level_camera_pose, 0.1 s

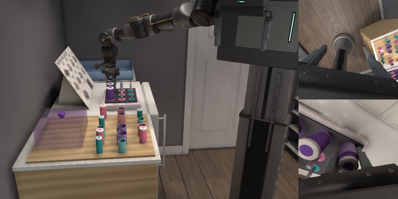R -224 550 1609, 0 100 0, -71 0 70, 45. L 240 142 768, 0 100 0, -85 0 53, 110. Base. Camera 622, 0 37 93, 100 0 0
R444637652500600500429500570045 L560536442500600500415500553110 B500500500

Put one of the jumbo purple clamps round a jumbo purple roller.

R445638652500600500429500570035 L560535442500600500415500553110
